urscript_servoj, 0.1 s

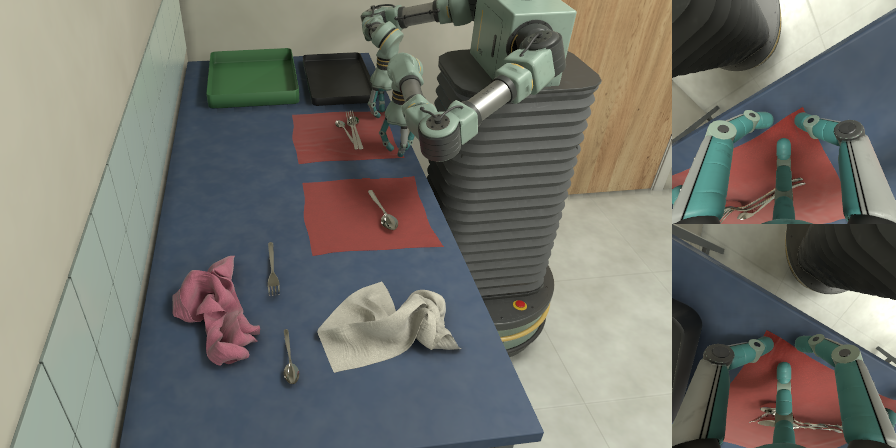R joints 70 33 -78 128 -148 125 138, 368 -116 15, 1 0 -100, 0 100 0, 30, tips 0 -23 146, 20 12 146, -20 12 146. L joints 69 33 -77 128 -149 127 135, 369 117 15, 0 0 -100, 1 100 0, 30, tips 0 23 146, 20 -11 146, -20 -12 146. Torso joints 338. Base. Camera 747 1569 874, -11 -79 -61, -99 13 0
servoj([1.2163, 0.5807, -1.3585, 2.2410, -2.5767, 2.1900, 2.4092]) # right
rq_move(201) # right
set_thumb([0.000, -0.023, 0.146]) # right
set_index([0.020, 0.012, 0.146]) # right
set_middle([-0.020, 0.012, 0.146]) # right
servoj([1.1998, 0.5772, -1.3368, 2.2346, -2.6027, 2.2250, 2.3628]) # left
rq_move(201) # left
set_thumb([0.000, 0.023, 0.146]) # left
set_index([0.020, -0.011, 0.146]) # left
set_middle([-0.020, -0.012, 0.146]) # left
set_torso([0.338])
set_base([0.000, 0.000, 0.0000])

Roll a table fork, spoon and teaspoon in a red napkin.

servoj([1.2122, 0.5769, -1.3587, 2.2319, -2.5775, 2.1841, 2.4065]) # right
rq_move(214) # right
set_thumb([0.000, -0.019, 0.146]) # right
set_index([0.016, 0.010, 0.146]) # right
set_middle([-0.016, 0.010, 0.146]) # right
servoj([1.1988, 0.5715, -1.3372, 2.2249, -2.6019, 2.2221, 2.3600]) # left
rq_move(212) # left
set_thumb([0.000, 0.019, 0.146]) # left
set_index([0.016, -0.009, 0.146]) # left
set_middle([-0.017, -0.010, 0.146]) # left
set_base([0.000, 0.000, -0.0003])
